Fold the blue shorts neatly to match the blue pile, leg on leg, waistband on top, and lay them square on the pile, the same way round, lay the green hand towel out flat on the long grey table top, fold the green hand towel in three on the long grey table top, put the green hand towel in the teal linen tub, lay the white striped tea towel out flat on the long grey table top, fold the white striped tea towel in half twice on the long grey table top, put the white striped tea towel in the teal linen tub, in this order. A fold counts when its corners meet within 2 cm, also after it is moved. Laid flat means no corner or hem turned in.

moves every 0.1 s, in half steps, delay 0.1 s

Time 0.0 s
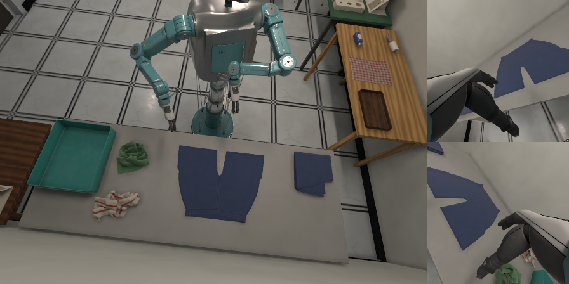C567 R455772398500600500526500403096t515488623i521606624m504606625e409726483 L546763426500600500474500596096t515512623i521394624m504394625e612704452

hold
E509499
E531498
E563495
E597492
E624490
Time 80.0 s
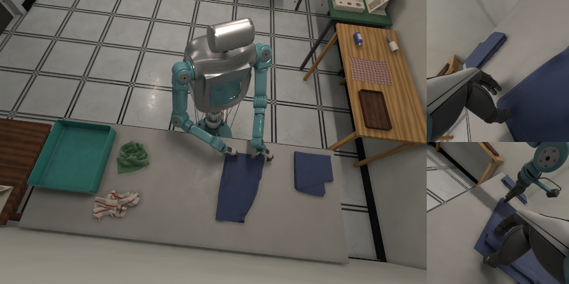C567 R552841371504600500598496479059t515510624i522584625m504584625e465784410 L613841364499600501403498524049t515485624i521421625m504421625e596776441

hold
hold
R500502500 L500504500
R500506500
R500508500 L500504500
R500506500 L500504500
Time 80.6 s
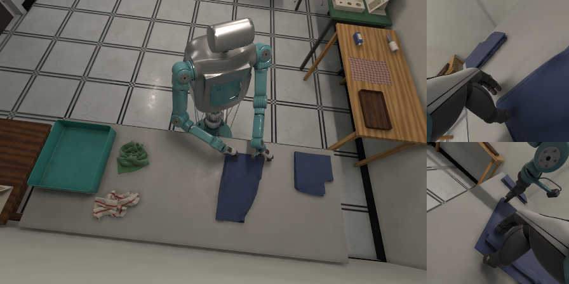C567 R552842371504600500598496479059t515510624i522584625m504584625e465784410 L613842364499600501403499524049t515485624i521421625m504421625e596776441

R500506500 L500504500
R500506500 L500504500
R500506500 L500506500
R500508500 L500506500
R500508500 L500506500
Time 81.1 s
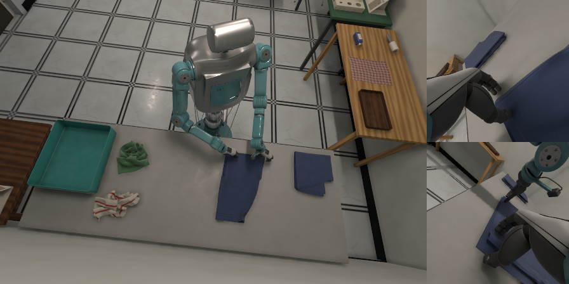C567 R552844371504600500598496479059t515510624i522584625m504584625e465784410 L613843364499600501403499524049t515485624i521421625m504421625e596776441

R500508500 L500506500
R500506500 L500506500
R500508500m500501500 L500506500
R500508500 L500506500
Ri499501500 L500508500
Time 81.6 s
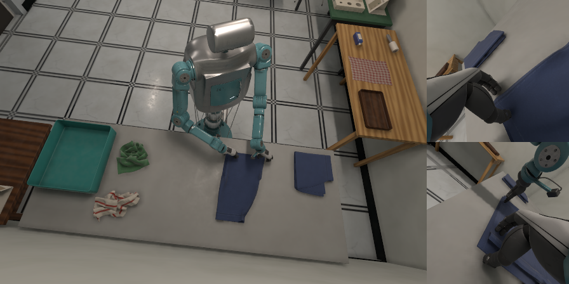C567 R552845371505600499598495479060t515509624i522584625m504583625e466784410 L613845364499600501403499524049t515485624i521421625m504421625e595776440

Rt501500500 Lt501500501
Ri499501501m500502501
L499506502
hold
Rt501501500
Ri500501500 Lt502501500
Rt501503500i501500499m500499500 Lt502500500
R500508500i501501499 L499508502500500500500i500501500m500501500
R502508501t501510500i500496500m500497500 L497508501499500502500t501498500i500502500m500502500
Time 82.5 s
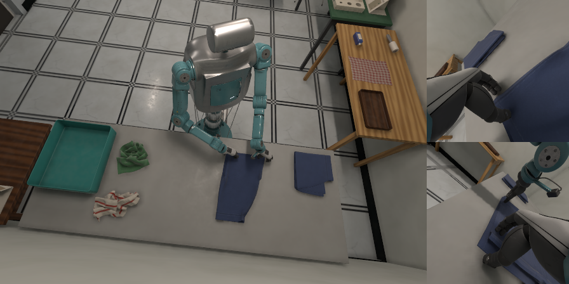C567 R552845371505600499598495479060t515509624i521584625m504584625e466784410 L613845364498600500403498524049t514485624i521421625m504421625e595776440

R503506499t501519499i500490500m500494500 Lt501496500i500503500
R503506499t501521497i500489499m500493499 L497506501501500503500t501498500i500502500m500502500
R502508501t501518497i500487499m500491499 L497506503t502495500i500503500
R502508501t500507499i500491499m500492500 Lt502488498i499507499m500504499
Rt500500501i500495500 L497506503t501499500i500501500m500501500
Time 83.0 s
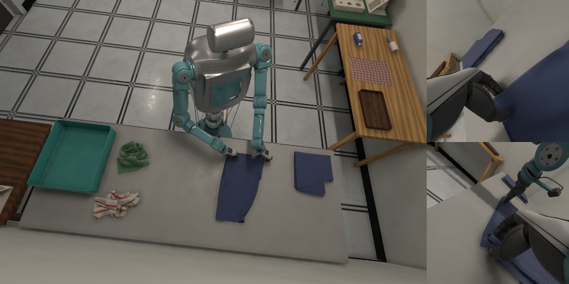C567 R553845370505600499598495479032t516530622i521575625m504577624e467784410 L612845364496600501403496524043t514482624i521424625m504423625e595776441

R500508500t500497501 Lt501492499i500505499m500503499
Rt500495501i500499500m500498500 L499506502t502483497i500510498m500506499
R500508500t499493501i500501500m500499500 L497506501t503474493i499516496m500509498
R500510500t499492501i500502500m500501500 L499506502t503473492i499515496m500509498
R502508501t499495501i500500501m500499500 L501506503m500507499
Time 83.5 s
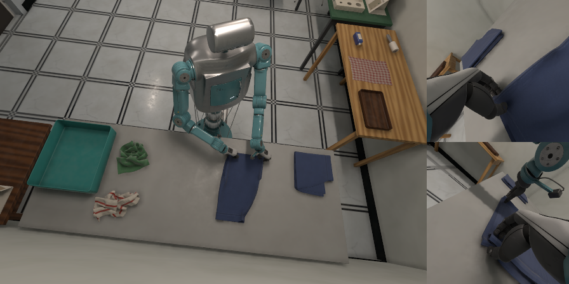C567 R554845370505600499598495479031t516527623i521572625m504573625e468784410 L611845364495600501403495524020t515469622i521437623m504431624e595776441

Rt500498501m500498501 L501502503t500493499i500503500
R500510500t500504500i500498500m500499500 L499504502t500499501i500500501m500502501
R500510500t501514497i500493498m500496499 Lt499502502i501499502
R500508500t502522494i500487497m500493498 L499506502t499503501
R500508500t503525492i499484496m500492498 L497508501t499505502i500498501m500501500
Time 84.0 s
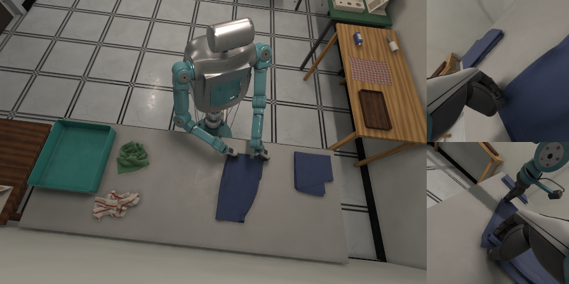C567 R555845370505600499598495479026t515530623i521570625m504571624e469784410 L610845364496600500403496524007t517460621i521442623m504436624e594776441

R500508500t502521492i499484495m500492498 L497508503t499508503i500495502m500500501
R502508501t502514495i500488496m500493499 L495506502t499510503i500494502m500499501
Rt501509498i500491498 Lt499507503i501496502m500501501
R502508501 L497508503t499503502i500499501m500501500
R504508501i500491498m500496500 L494508504t500498500i500502500m500502499
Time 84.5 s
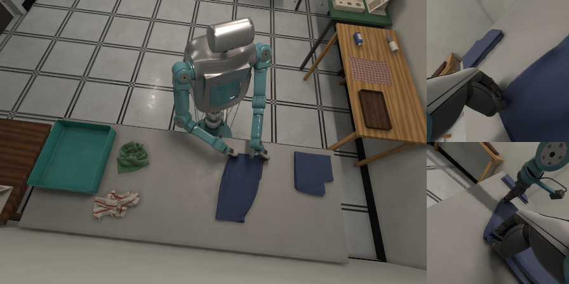C567 R555845370505600499598495479004t516543620i521561623m504563623e470784409 L610845364496600500403496524011t516464623i521440624m504436625e594776441

R504508501m500495500 Lt500493498i500506498m500504498
R504508501t501508497 L495508502t500493498i500506498m500505499
R504508501 L497506503t500492498i500506498m500505499
Rt501511496i499490497m500495499 L497506503t501489496i499508497m501506498
R502508501t502515494i499488496m500494498 L497506503t501486494i499511496m501507497
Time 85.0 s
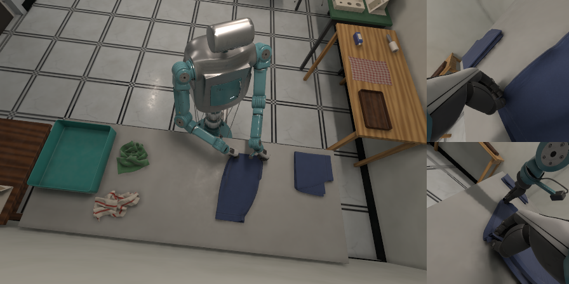C567 R556845370505600499598495479003t516542621i521559624m504562624e470784409 L609845365496600500403496524004t516459622i521443624m504438625e594777441

R502508501t502518492i499486495m500493497 L497508503t501483493i499513495m501508497
R504508500t503521491i499484494m501492497 L497508503t502480491i499515494m500508497
Rt503521490 L497506503t502479490i499517493m500508497
R502508501t504522490i500483493m501492497 L497506503t503478489i500518493m500509497
R502508501m500492497 L495508502i500519492
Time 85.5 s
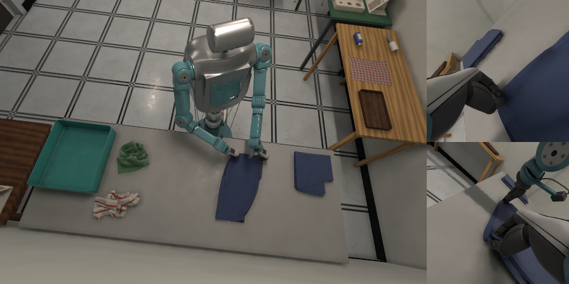C567 R557845369505600499598495479002t515542621i520559624m505560624e471784409 L608845365496600500403496524000t516457622i519443624m504442624e593777441

R504508500 L495508502t503477489
Rt503523489i499482493m500491497 Lt502476488m501508496
R502506501 L499508504i502520492
hold
Rt503524488i498482492m500491496
Lt504475488
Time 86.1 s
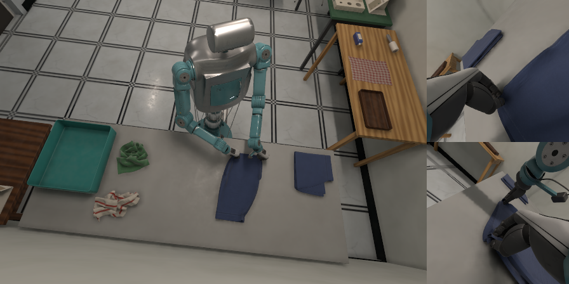C567 R558845369505600499598495479001t516542622i523557625m504559624e472784409 L608845365496600500403497524000t515458622i518443625m504443624e593777442

Lm500509496
Rm500491496
hold
L499508504i502521491
Rt502525488
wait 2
Rm501491496
R499506502 L501504503
R500498500501500503500 L501498503501500498500
R498488499 L500488500t505474487e511498500
R499478497500502504500i496482492 L501476498500500496500e516496498
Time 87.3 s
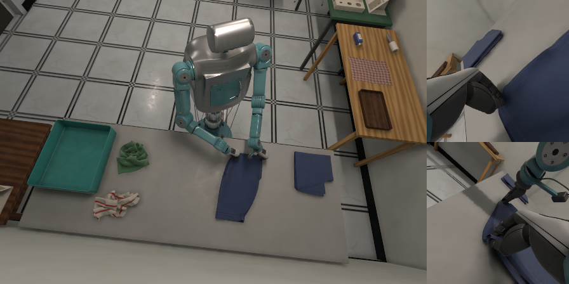C567 R558844369504600500598496479000t517543622i524557625m504558624e472784409 L607845365497600500403497524000t514458622i516443625m503444624e593777442

R498468495502502507500 L501466496500502496500e513496499
R498460493502504505500t503525488 L500460494501502496500e509498499
R498458493 L501458492501502498500e510498497
R498460493499504502500 L501458492
R497458492i497481492 L501458492500502500500
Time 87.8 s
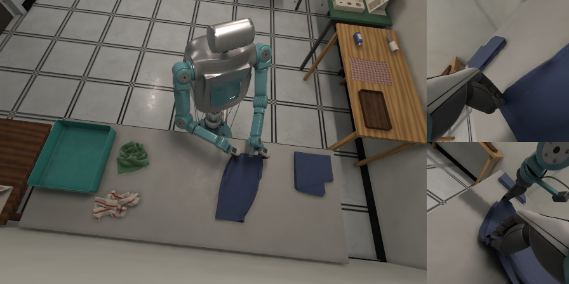C567 R557836368500600501597500477000t516543622i523558625m504558624e471783407 L608836364500600500403500525000t514458622i516443625m503444624e596777442

R497458492500502500500t503525487 L502458490500504500500
R497458490500504500500m501490495 L502458490
R498458488i498480491m501490496 L500458489500502500500
R498458488500502500500 L500460489500502500500
R499462491500502500500 L500462489500504500500
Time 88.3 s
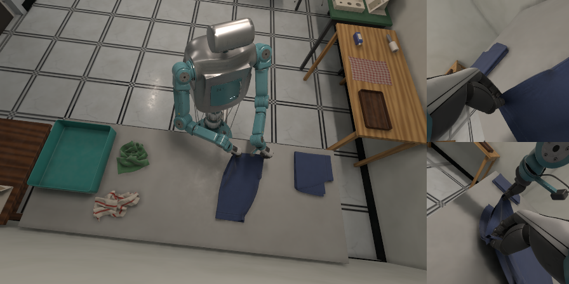C567 R557824365500600500596500474000t516543622i526556625m505559625e470781404 L608824361500600500404500528000t514458622i516443625m503444624e598775440

R499468491t503526487i493484493m500489495 L499468491
R498474493500502500500i492486493 L500474494500502500500
R500482496 L500482496500502500500
Ri496483492m500488495
hold
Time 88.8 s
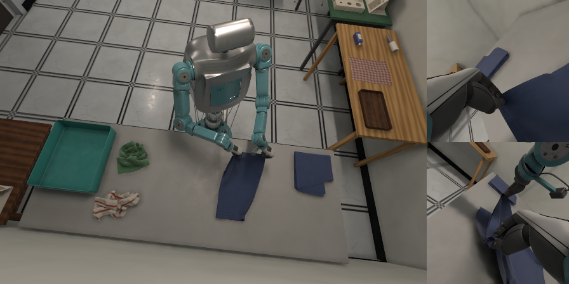C567 R556817363500600500596500472000t511544622i521555624m504559625e470780402 L608817359500600500405500530000t514458622i516443625m503444624e599774439

R500500500i499482492
Rt508526487 L500500500
hold
Rt507527487
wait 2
Rt507527486i497482491m501488494
B495503500
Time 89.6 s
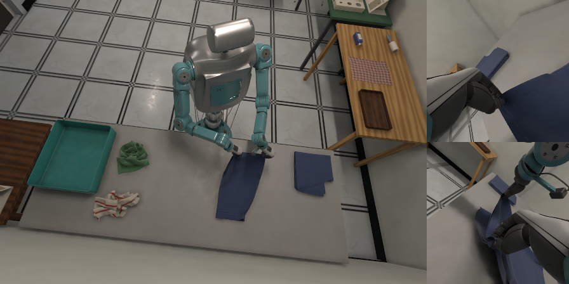C567 R556817363500600500596500472000t512544623i523554625m504558626e470780401 L608817359500600500405500530000t514458622i516443625m503444624e599774438

B483508500
B469514500
B457519500
B450522500
B447523500
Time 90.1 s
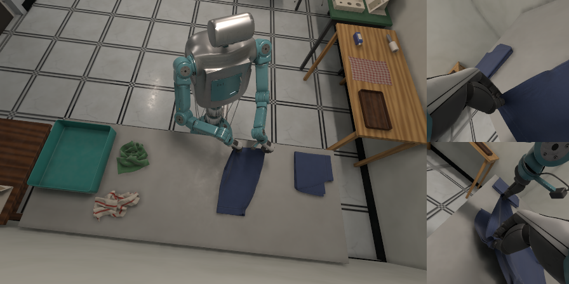C567 R557817376500600500596500472000t511544623i520555625m503558626e471780414 L608817372500600500405500530000t514458622i516443625m503444624e600774451

B449522500
B455520500
B465516500
B478510500
hold
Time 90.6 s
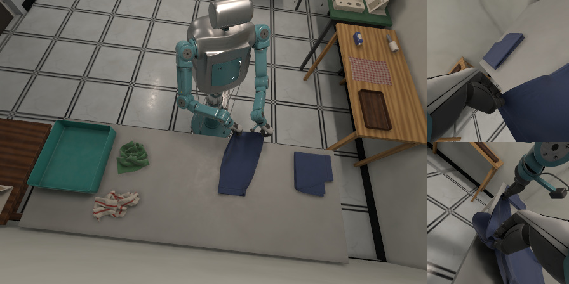C567 R558817405500600500596500472000t511544623i520555625m503558626e473780442 L610816401500600500405500530000t514458622i516443625m503444624e601774479

hold
hold
hold
hold
hold
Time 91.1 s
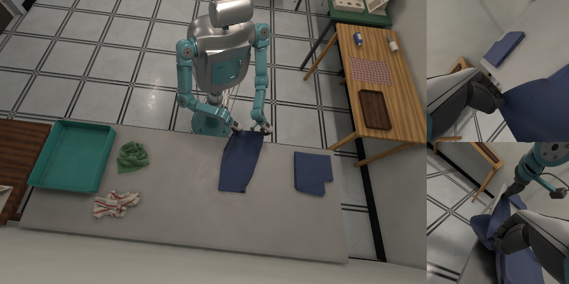C567 R559817406500600500596500472000t511544623i520555625m503558626e473780444 L610817402500600500405500530000t514458622i516443625m503444624e601774481

hold
hold
R500506504 L500506504
R500512506 L500514506
R499520508 L499522508
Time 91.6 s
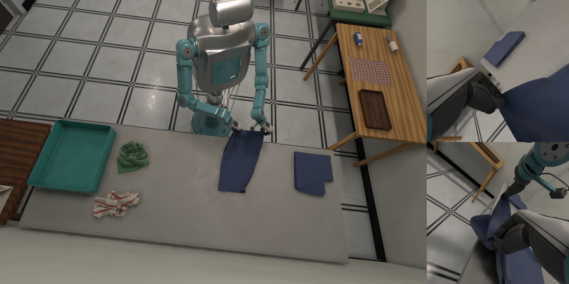C567 R559817406500600500596500472000t511544623i520555625m503558626e473780444 L610817402500600500405500530000t514458622i516443625m503444624e601774482

R500526511500498500500 L498526510500498500500
R499532513 L499530513
R499534513 L499534514500498500500
R499534514500498500500 L499534514
R500534515 L499534514500498500500
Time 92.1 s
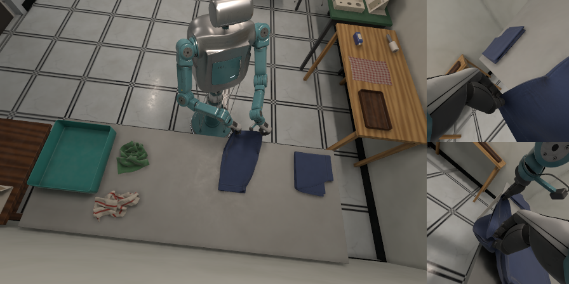C567 R558824409500600500596500473000t511544623i520555625m503558626e472782447 L610824405500600500404500529000t514458622i516443625m503444624e600776484

R501536513 L499536514
R499536514500498500500 L499536513500498500500
R499536514 L499536513500496500500
R499534513498498499500 L499534513
R499534513498496499500 L499534513
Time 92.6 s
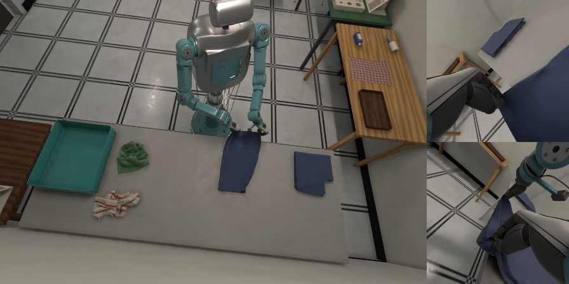C567 R558833413500600500597500475000t511544623i520555625m503558626e472783451 L609833408500600500404500527000t514458622i516443625m503444624e599778487

R499534514500496500500 L499536513500498500500
R499534513 L499534513500496500500
R500530511500498500500 L498528510
R499524508 L499522508
R500516506500498500500 L500518506500498500500
